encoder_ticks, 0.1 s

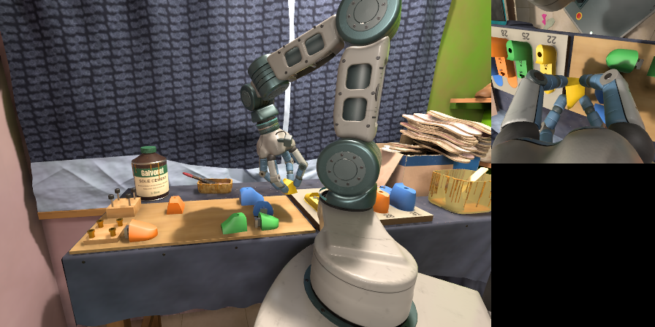R joints 73 -72 -8 132 33 71 -35, 275 -248 106, -31 -17 -94, 95 3 -32, 38, tips 0 -26 156, 28 0 157, 0 31 157, -27 0 156. Torso joints 446. Base. Camera 55 339 324, 51 -82 -25, -85 -53 1
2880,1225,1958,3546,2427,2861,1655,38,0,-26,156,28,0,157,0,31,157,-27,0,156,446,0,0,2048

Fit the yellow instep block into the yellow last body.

2884,1261,1954,3494,2362,2906,1635,23,0,-16,152,9,1,148,1,10,148,-12,1,149,446,0,0,2048
